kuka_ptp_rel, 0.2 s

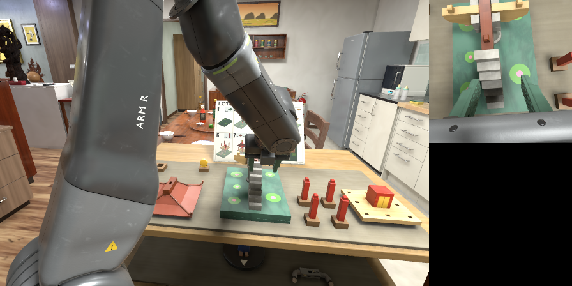R joints 46 25 109 -133 -31 -83, 482 -257 1018, 52 -1 -85, -1 -100 0, 55. Torso joints 473. Base. Camera -97 -183 1299, 93 11 -34, 11 -99 0

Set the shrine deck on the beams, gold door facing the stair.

PTP_REL {A1 4.53, A2 1.93, A3 -4.35, A4 -2.13, A5 -4.06, A6 -1.15}
GRIP(69.8)
